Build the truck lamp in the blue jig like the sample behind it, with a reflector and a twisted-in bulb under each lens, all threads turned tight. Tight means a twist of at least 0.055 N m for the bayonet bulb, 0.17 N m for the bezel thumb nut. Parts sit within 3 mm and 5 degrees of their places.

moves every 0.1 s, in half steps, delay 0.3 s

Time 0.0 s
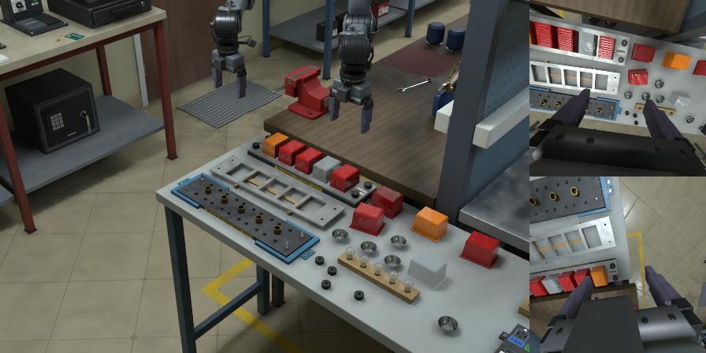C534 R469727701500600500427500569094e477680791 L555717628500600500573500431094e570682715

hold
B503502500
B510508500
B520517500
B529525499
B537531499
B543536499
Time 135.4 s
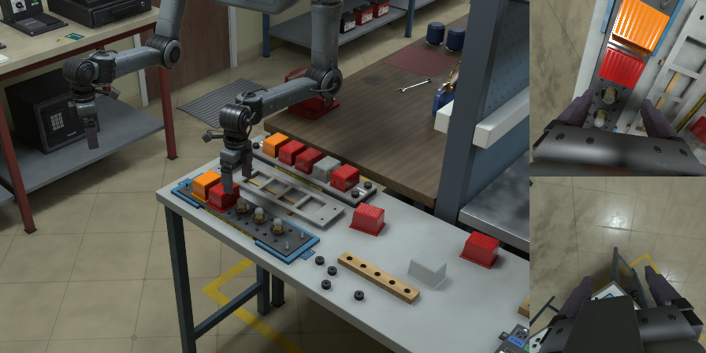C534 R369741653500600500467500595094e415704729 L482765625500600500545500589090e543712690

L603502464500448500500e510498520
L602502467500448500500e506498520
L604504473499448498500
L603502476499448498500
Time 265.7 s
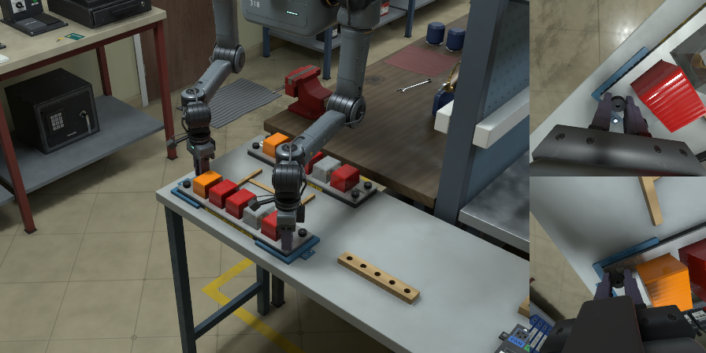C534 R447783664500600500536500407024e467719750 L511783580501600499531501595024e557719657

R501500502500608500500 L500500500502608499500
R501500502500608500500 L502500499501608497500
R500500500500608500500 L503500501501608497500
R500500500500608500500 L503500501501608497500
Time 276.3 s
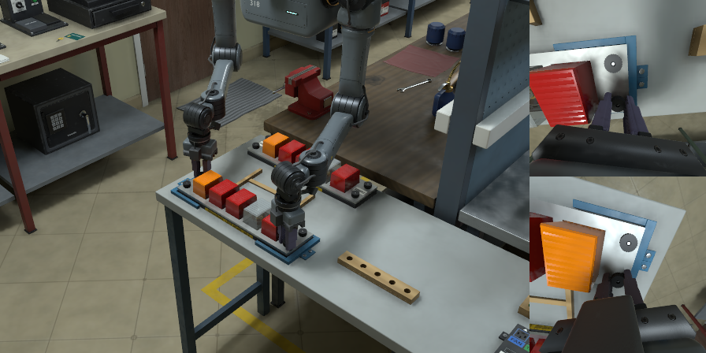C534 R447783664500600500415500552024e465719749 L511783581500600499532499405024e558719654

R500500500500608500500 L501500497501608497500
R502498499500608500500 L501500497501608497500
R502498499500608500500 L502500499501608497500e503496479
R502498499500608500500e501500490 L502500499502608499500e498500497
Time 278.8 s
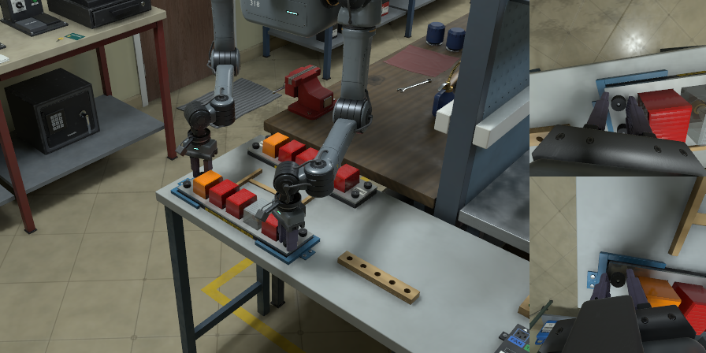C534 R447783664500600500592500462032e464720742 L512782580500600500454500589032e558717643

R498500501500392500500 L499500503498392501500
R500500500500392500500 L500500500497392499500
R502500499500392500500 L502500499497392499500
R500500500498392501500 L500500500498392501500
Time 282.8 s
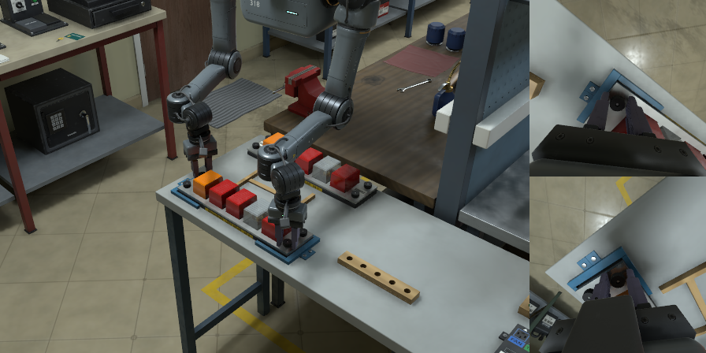C534 R447783664500600500592500539032e464720740 L512783581501600500404501530032e546717652

hold
hold
R500500500500526500500 L500500500500524500500
R500500500500570500493 L500500500500568500492
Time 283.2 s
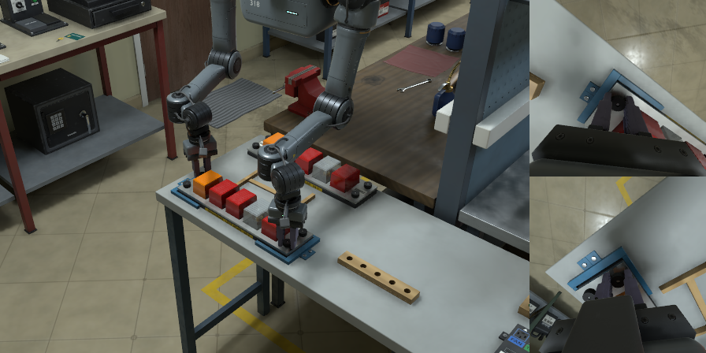C534 R447783664500600500592500539024e464720740 L512783580501600500405501530024e546717652

R500500500500598500500 L500500500500598500500
R500500500500608500500 L500500500500608500500
R500500500500610500500 L500500500502610499500
R500500500500610500500 L500500500502610499500
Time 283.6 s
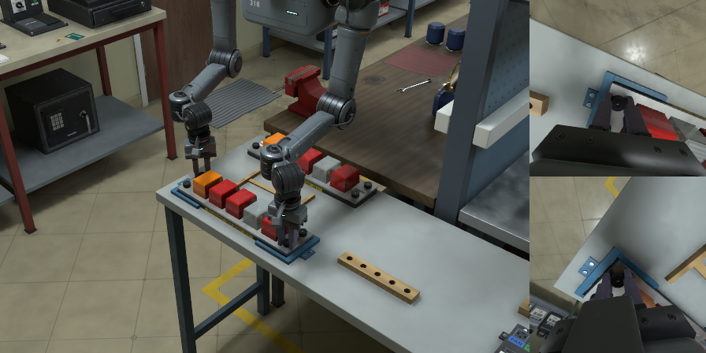C534 R447783664500600500600500496024e465719743 L512783580500600500426501567024e550718653

R500500500500608500500 L501500502502610499500
R500500500500608500500 L501500502502610499500
R500500500500608500500 L501500502502610499500
R501500502500608500500 L501500502501610497500
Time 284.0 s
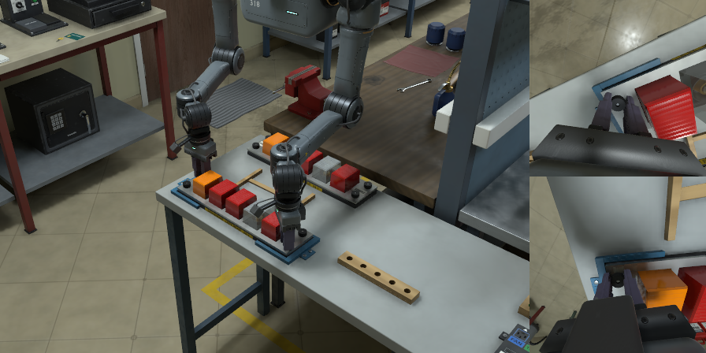C534 R447783664500600500564500423024e466719748 L512783580501600499501501600024e555719656

R501500502500608500500 L501500502501608497500
R501500502500608500500 L500500500502608499500
R500498500500608500500 L500500500502608499500
R500498500500610500500 L500498500502610499500
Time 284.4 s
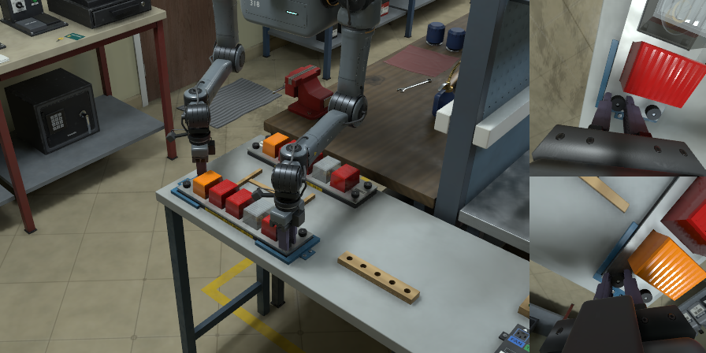C534 R447783664500600500486500401024e467719751 L511783580501600499575500567024e558719658

R500498500500610500500 L503498501501610497500
R500498500500608500500 L502498499501608497500
R500498500500608500500 L502498499501608497500
R500498500500608500500 L502498499501608497500
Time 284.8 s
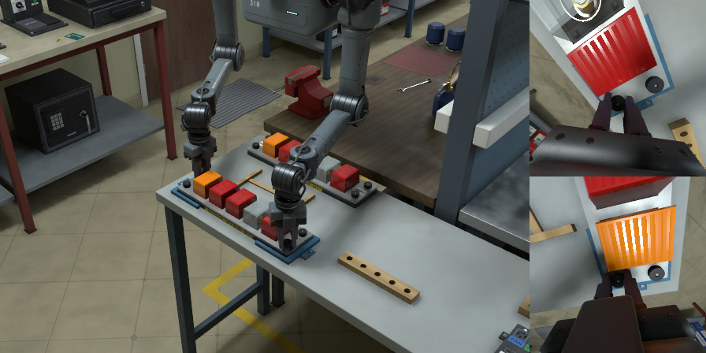C534 R447783664500600500417500444024e466719752 L511783580500600498599500489024e559719658

R501498502500608500500 L502498499501606497500
R501498502500608500500e494502483 L502498499501608497500e499498472
R501498502500608500500 L502498499501608497500
R502498499500608500500 L503498498501608497500
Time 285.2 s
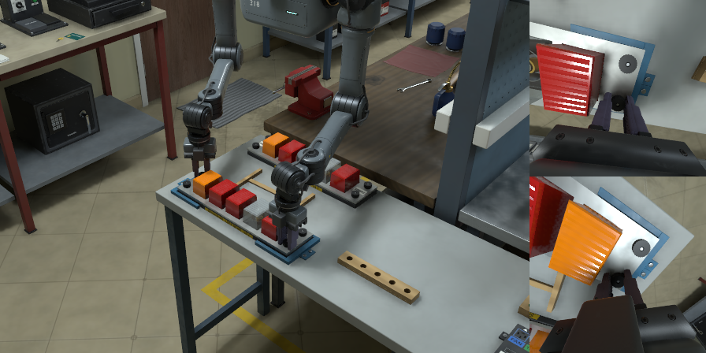C534 R447783664500600500403500524024e466719751 L511783581499600499559500419024e558719656

R503498501500608500500 L503498498499608498500
R503498501500610500500 L503498498499610498500
R503498501500608500500 L502498496499608498500
R503498501500608500500 L503498498501608497500e503494472
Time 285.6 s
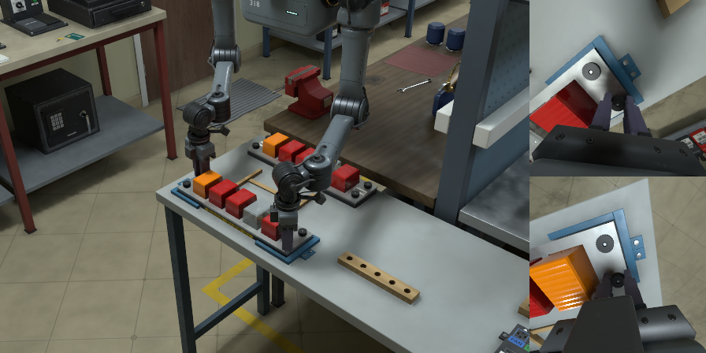C534 R447783664500600500452500588024e465719746 L511783581499600500480499402024e558718650

R503498501500608500500e498500487 L503498498501608497500e501498490
R502498499499608498500e499500498 L503498498499608498500e499500498
R501498502499608498500e498502501 L502498499501608497500e497502499
R501498502500610500500e497500502 L502498499501610497500e496500501
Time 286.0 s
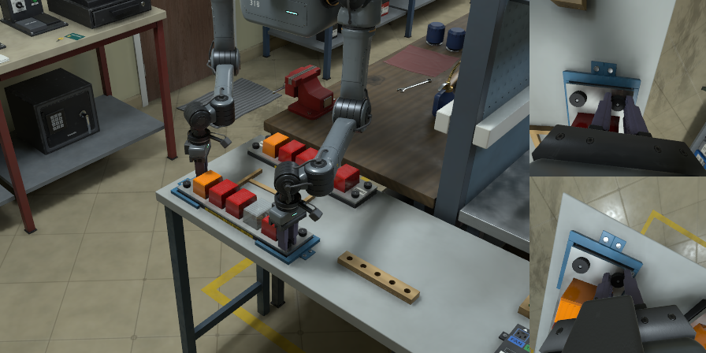C534 R447783664500600500533500594024e465719742 L511783581500600500414500449024e558717645

R500498500500610500500e498500504 L502498499501610497500e498500501
R500498500500608500500e496500501 L502498499501608497500e497500502
R500498500500608500500e496500501 L502498499501608497500e497500499
R500498500500610500500e495500503 L502498499501608497500e500498493
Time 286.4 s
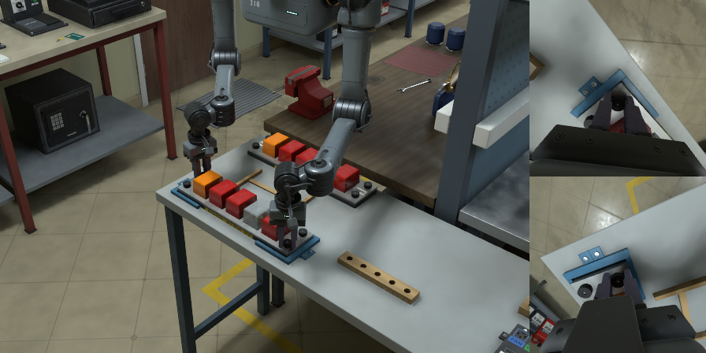C534 R447783664500600500592500539024e465719742 L511783581500600500404500529024e558717645

R500498500500584500500 L502498499501584497500
R500498500500540500500 L502498499499540498500
L502498499499510498500e498500501
hold
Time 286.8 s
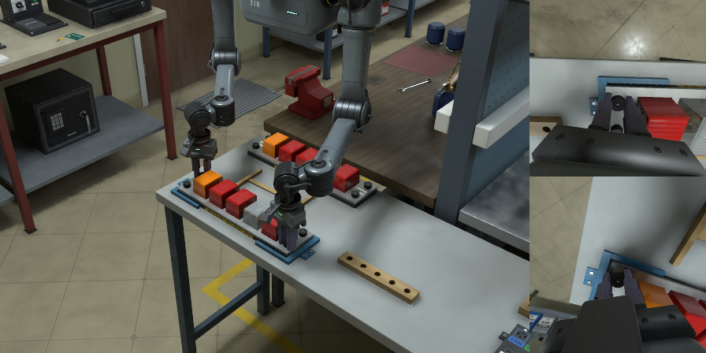C534 R447783664500600500594500466024e465720741 L512783581500600500450500587024e559717643

hold
hold
R500498500500500500510 L502498499499498498510
R500498500500500500508 L502498499499500498508
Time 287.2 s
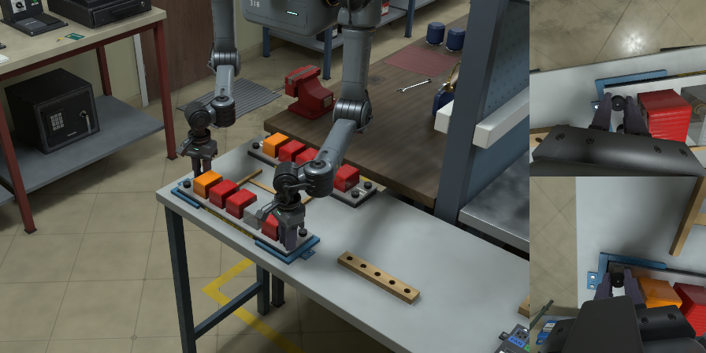C534 R447783664500600500592500461024e465720741 L512783581501600500454500589024e558717643

hold
hold
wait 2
R500500500500474500500 L498500501500474500500
R500500500500430500500 L498500501498430501500
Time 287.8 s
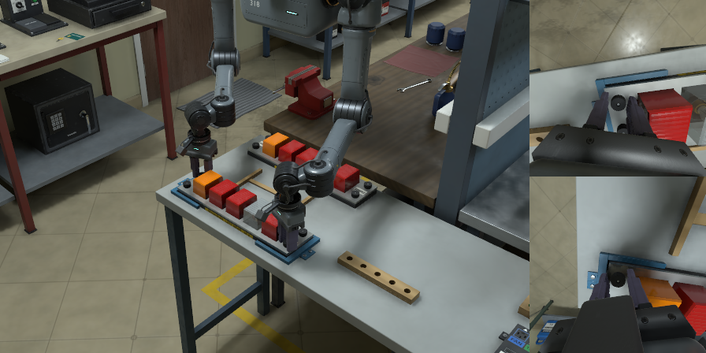C534 R447783664500600500592500461032e464720741 L512783580501600500454501589032e558717643

R499500503500402500500 L498500501498402501500
R499500503500394500500 L501500502500392500500
R500500500500392500500 L500500500498392501500
R500500500500392500500 L500500500498392501500
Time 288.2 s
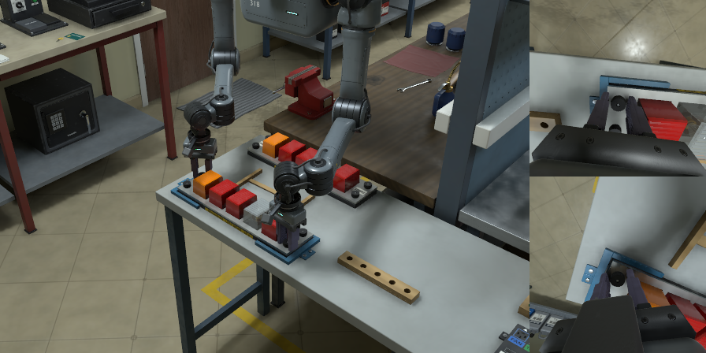C534 R447783664500600500600500506032e464720744 L512783580501600500420501560032e558718648

R500500500500392500500 L498500501498392501500
R500500500500392500500 L498500501498394501500
R500498500499392498500 L500500500498392501500
R500498500499392498500 L500500500500392500500
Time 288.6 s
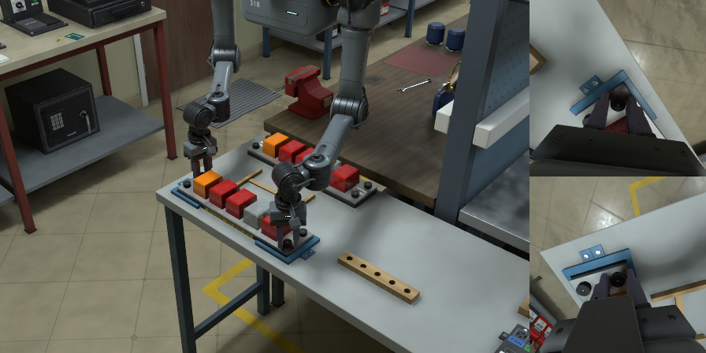C534 R447783664500600501563500577032e464719749 L512783580500600500402500481032e557719654

R500500500500392500500 L500500500500392500500
R499500498500392500500 L500500500497392499500
R500500500500392500500 L500500500497392499500
R502500499500392500500 L500498500498392501500
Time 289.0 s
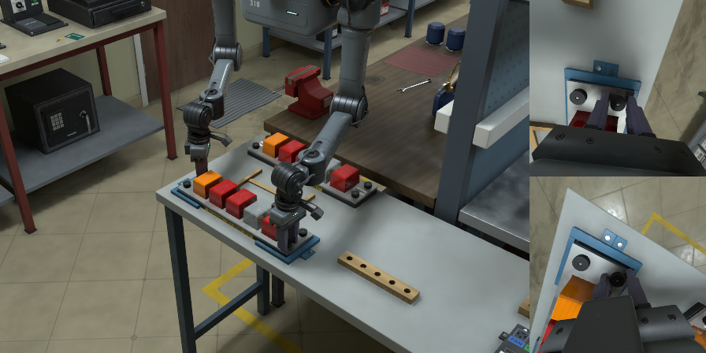C534 R447783664500600500485500599032e466719751 L512783580500600500448500415032e558719657

R500500500500392500500 L500498500500392500500
R500500500500392500500 L500500500500392500500
R500500500500392500500 L499500498498392501500
R500500500502392499500 L500500500498392501500
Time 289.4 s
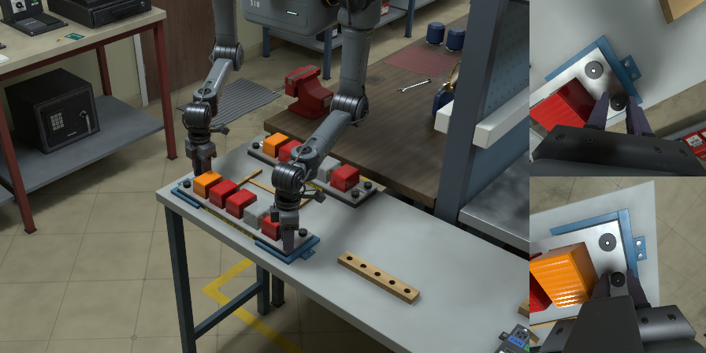C534 R447783664500600500417500556032e466719752 L512782581500600499528499404032e558719658

R500500500502392499500 L500500500500392500500
R502500499500392500500e500502478 L499500498500394500500e481498486
R500500500500392500500 L499500498498392501500
R497498499500392500500 L498500501500392500500
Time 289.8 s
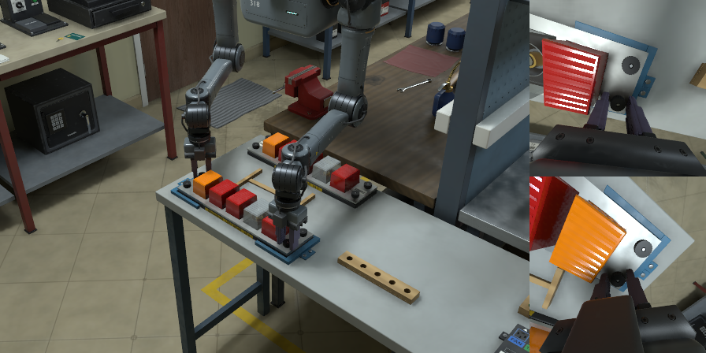C534 R447783664500600500403500476032e467719750 L512783581500600499590499456032e557719658

R503500501500392500500 L501500502500392500500
R502500499500392500500 L502500499500392500500
R500500500502392499500 L499500498500392500500
R499500498502392499500e497500481 L500500500500392500500
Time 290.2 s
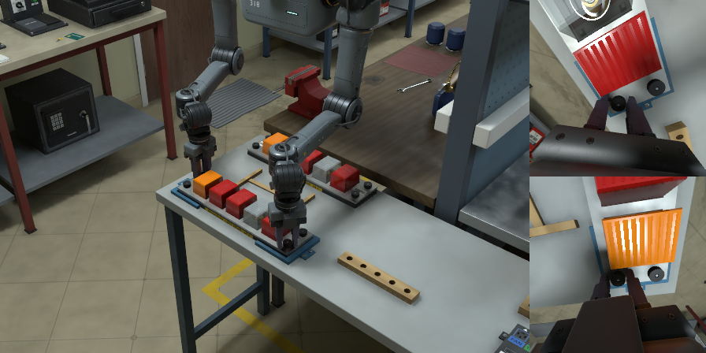C534 R447783664499600500452499412032e465719746 L512783580501600499593500537032e552719654

R500500500500392500500e499500496 L500500500500392500500e487496494
R499500503500392500500e500500500 L501500502500394500500e502500496
R501500502500392500500e502500499 L503500501499392498500e501500497
R502500499500392500500e500500500 L499498498498392501500e496498498
